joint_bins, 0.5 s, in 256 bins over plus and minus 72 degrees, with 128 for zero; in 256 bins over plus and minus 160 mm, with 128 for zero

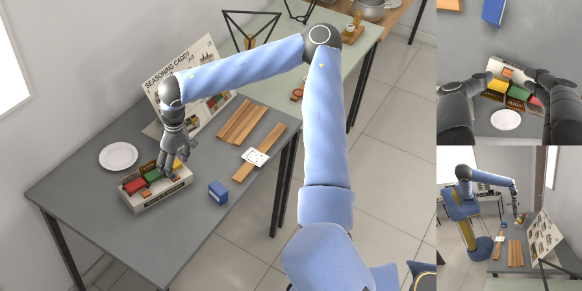R joints -6 118 -2 115 -69 22 52, 547 -643 130, 0 2 -100, 38 93 1, 62, tips 0 -44 177, 15 39 178, -15 43 178. Torso joints 608. Base. Camera 217 375 1333, 12 -68 -72, -98 -18 0

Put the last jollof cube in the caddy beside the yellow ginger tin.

141 140 123 133 129 141 131 100 128 128 128 128 128 128 128 128 128 128 128 128 128
